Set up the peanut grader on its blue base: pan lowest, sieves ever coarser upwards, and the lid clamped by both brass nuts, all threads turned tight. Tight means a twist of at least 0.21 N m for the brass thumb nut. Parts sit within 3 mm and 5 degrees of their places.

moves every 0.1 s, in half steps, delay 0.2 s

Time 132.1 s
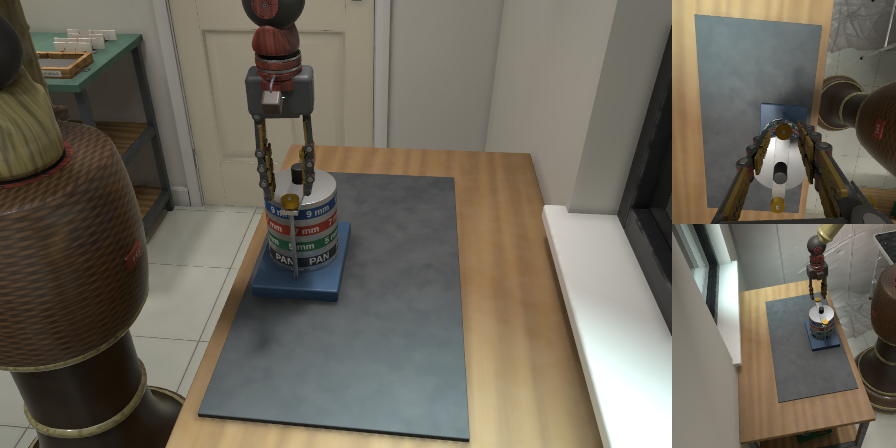C535 R481621450500600500400500502044e406479464

R498510499
R499522498500500500460
R499526498500500500460
R499522498500500500460
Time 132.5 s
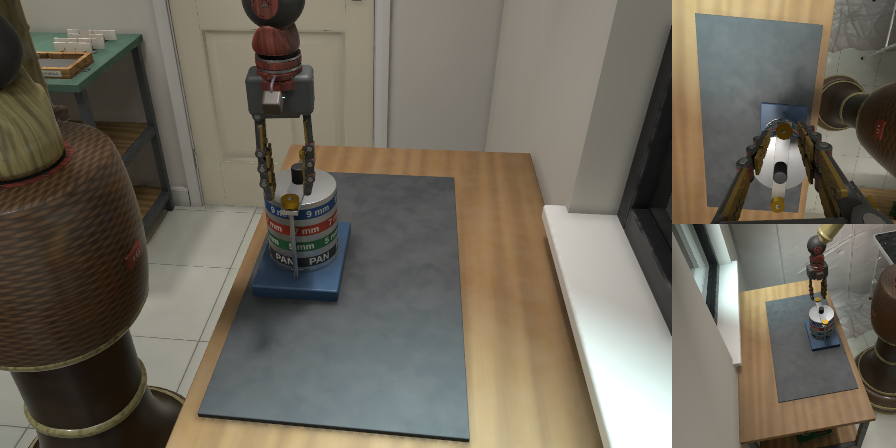C535 R480623450500600500400500502044e408480464

hold
hold
R498496499
R498498499499500498462
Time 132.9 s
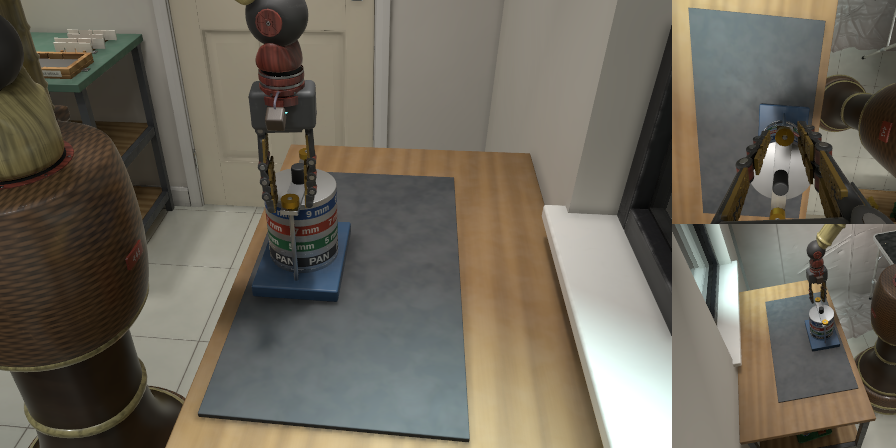C535 R481627450500600500400500502041e409481463

hold
R499498498500508500500
R499498498500548500500
R499498498500590500500
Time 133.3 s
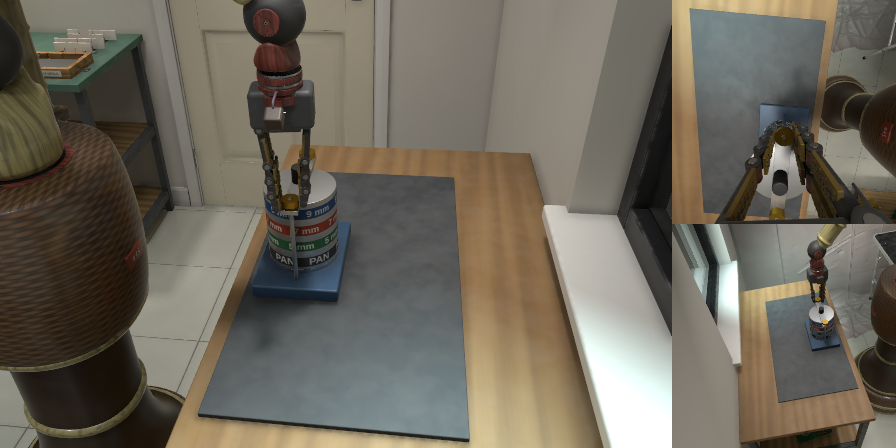C535 R481627450500600500400500502027e409481463

R499498498500616500500
R497498497500620500500
R497498497499620498500
R498498499499620498500
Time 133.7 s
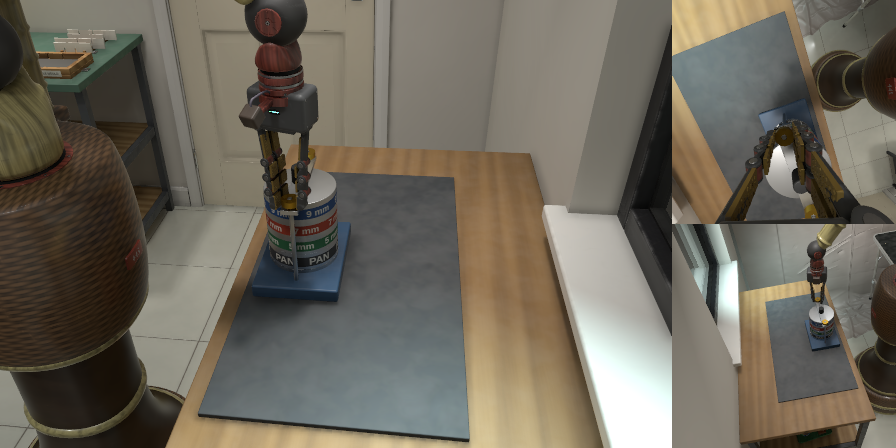C535 R481627450500600500420500560027e410481463

R498498499501622498500
R498496499502622499500
R498496499502622499500
R498496499500622500500
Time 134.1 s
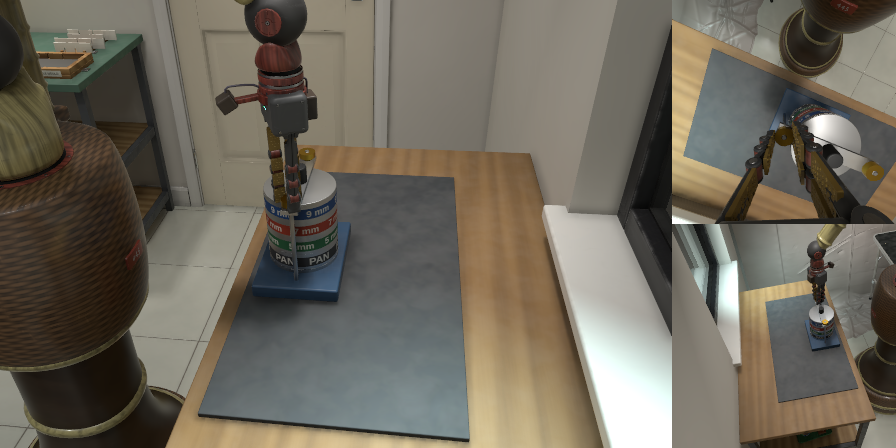C535 R481627450500600500491500600027e409481463

R496496499500622500500
R498496501499620498500
R500496500499620498500
R501496496499620498500
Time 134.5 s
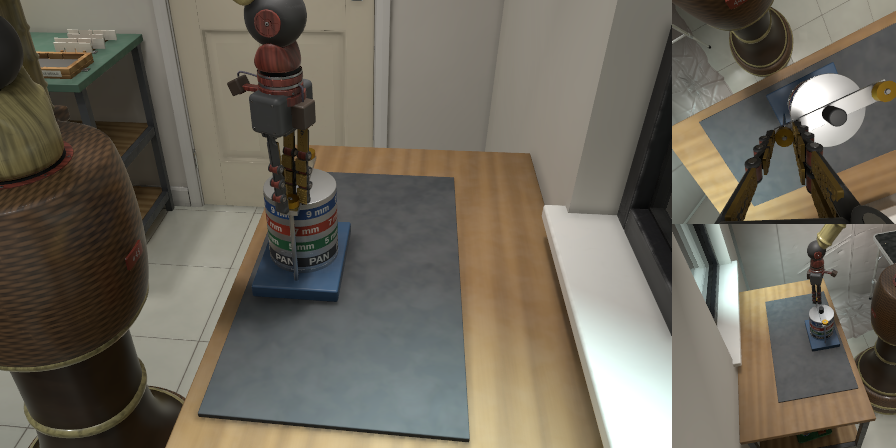C535 R480627450500600500569500572028e409481463

R499496496501622498500
R499496496501616498500
R499496496499576498500
R497496497500534500500
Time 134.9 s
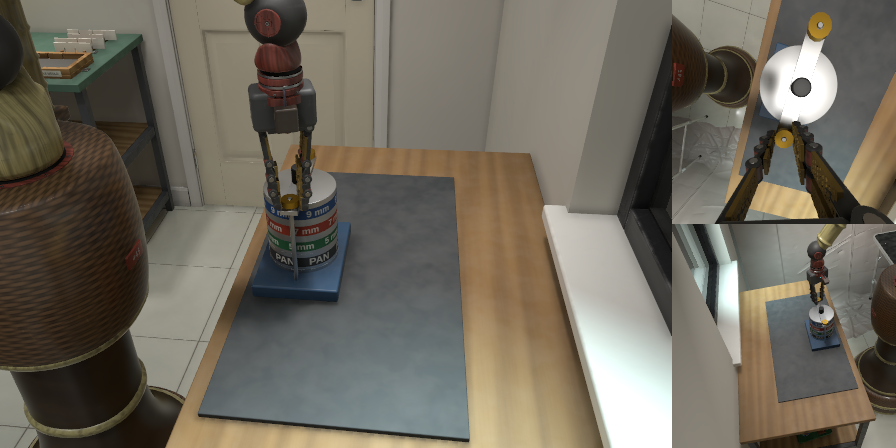C535 R481627450500600500600500498027e409481463

hold
R497496497
R497496497500510500500
R497496497500550500500
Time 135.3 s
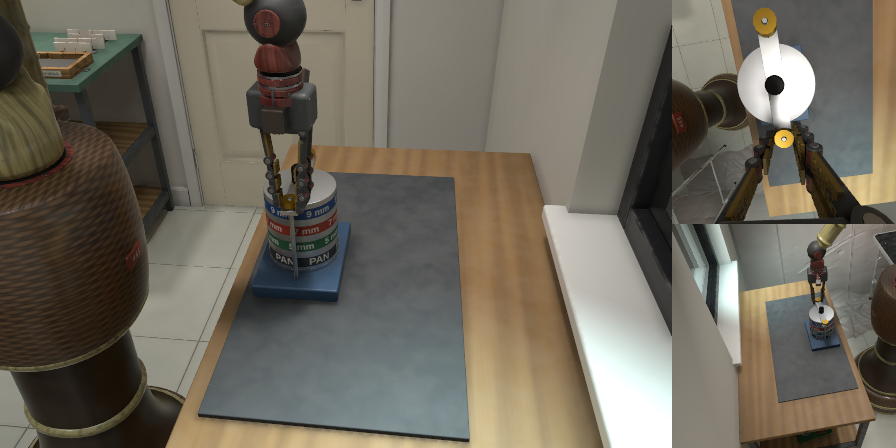C535 R481627450500600500597500475027e409481463

R497496497500586500516
R498496501499568498500
R500496500499524498500
R498496499500500500500
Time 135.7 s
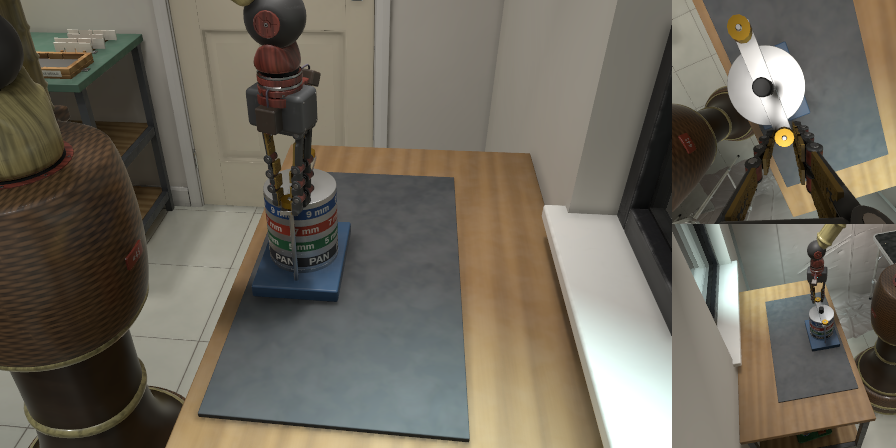C535 R480627450500600500581500441028e409481463

hold
R498496499
hold
hold
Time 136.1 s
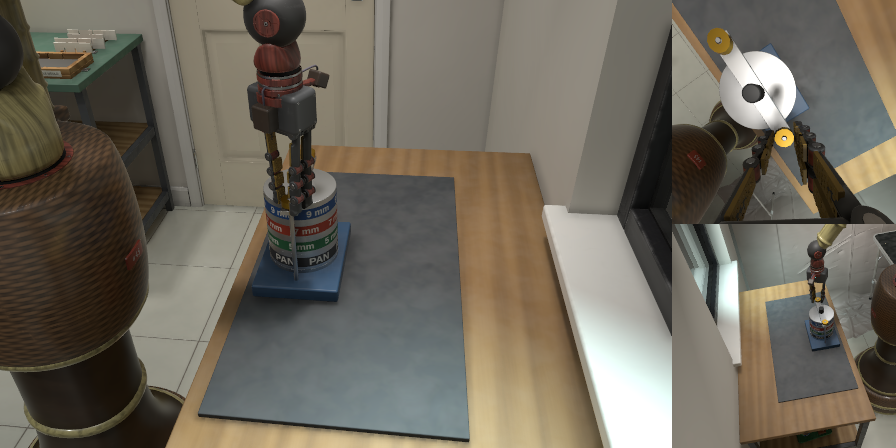C535 R481627450500600500579500439039e409481463

hold
R498480499500500500516
R498460499
R494436500
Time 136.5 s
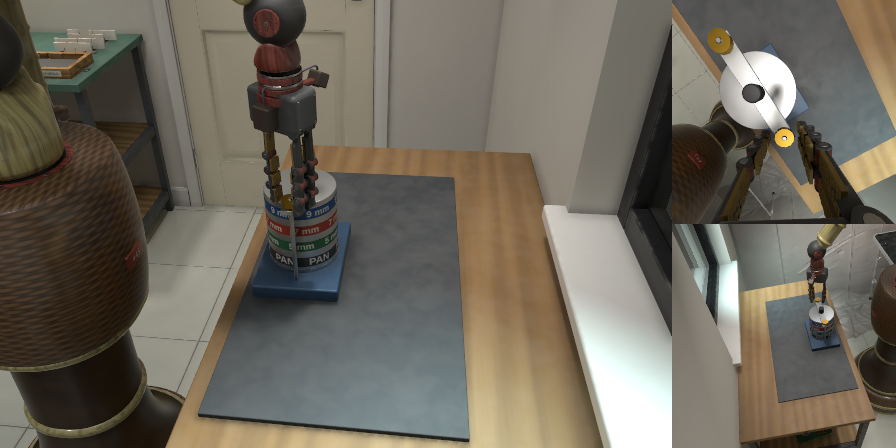C535 R480626450500600500579500439044e409481463

R487424500
R474414503
R462416505
R452426508
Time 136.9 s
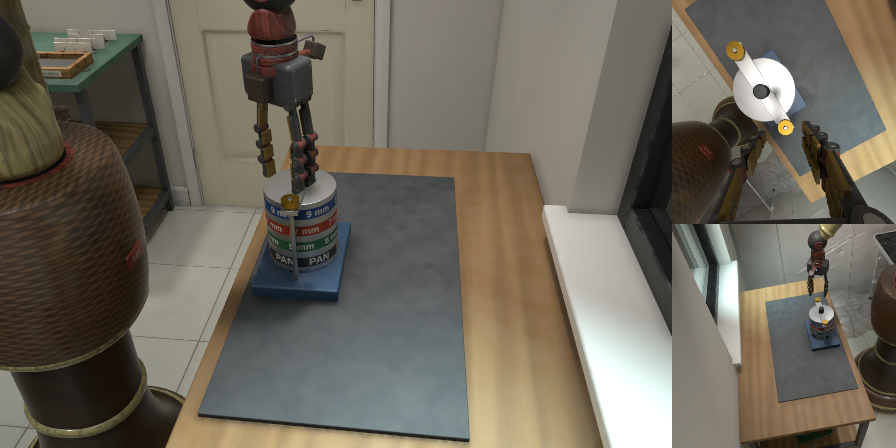C535 R478612450501600500579499439060e398475465

R454438507
R462454507
R474468503
R485482500
